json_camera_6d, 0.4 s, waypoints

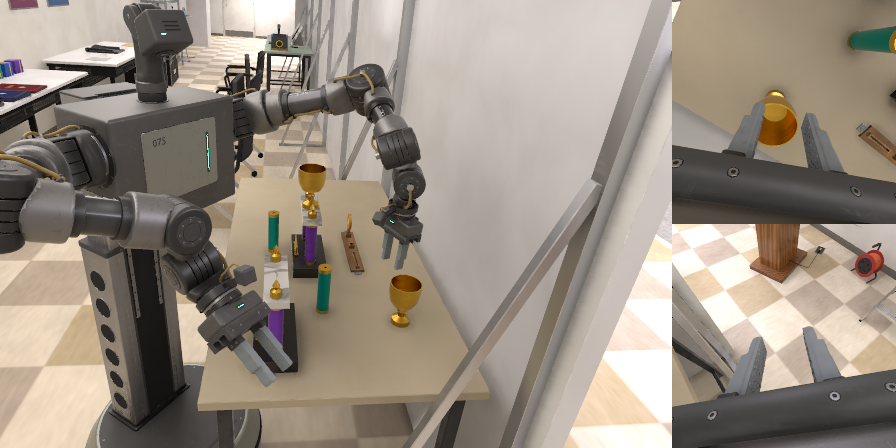R -93 221 701, 65 75 -12, -38 18 -91, 40. L 139 87 1131, -12 89 44, -52 -43 73, 41. Base. Camera 786, 7 -89 -45
{"right": {"position": [-0.093, 0.221, 0.701], "rotation": [0.661, -0.634, -0.402, -0.380, 0.180, -0.908], "gripper": 0.040}, "left": {"position": [0.139, 0.087, 1.131], "rotation": [-0.844, 0.142, -0.518, -0.524, -0.432, 0.734], "gripper": 0.041}, "base": [0.000, 0.000, 0.000]}

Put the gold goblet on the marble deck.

{"right": {"position": [-0.093, 0.221, 0.701], "rotation": [0.661, -0.634, -0.402, -0.380, 0.180, -0.907], "gripper": 0.040}, "left": {"position": [0.189, 0.086, 1.164], "rotation": [-0.755, 0.245, -0.608, -0.651, -0.383, 0.655], "gripper": 0.041}, "base": [0.000, 0.000, 0.000]}
